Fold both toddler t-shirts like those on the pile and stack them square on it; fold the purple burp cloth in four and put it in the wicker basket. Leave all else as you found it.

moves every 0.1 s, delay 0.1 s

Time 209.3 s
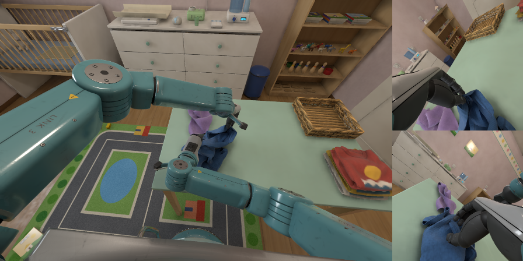C552 R504636330513593535533462587030t515524624i521570625m504569625e559602267 L540622351500600500445500417000t515461625i522447626m505450625e461548309

R500500500t500504500i500496500m500495500
Rt500504500i500496500m500495500
Rt500504500i500496500m500495500
Rt500504500i500496500m500495500
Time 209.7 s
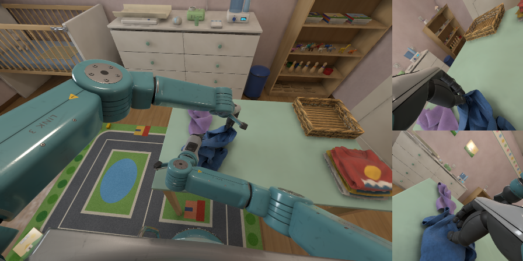C552 R504636330513593535533462587021t516528624i521565625m504563625e559602267 L540622351500600500445500417000t515461625i522447626m505450625e461548309

Rt500504500i500496500m500495500
Rt499504500i500496500m500495500
Rt499504500i500496500m500495500
Rt500504500i500496500m500495500
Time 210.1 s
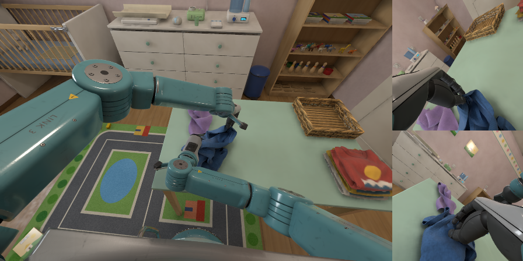C552 R504636330513593535533462587011t516533624i521560625m504557625e559602267 L540622351500600500445500417000t515461625i522447626m505450625e461548309

Rt500504500i500496500m500495500
Rt500504500i500496500m500495500
Rt500504500i500495500m500494500
Rt500505500i500495500
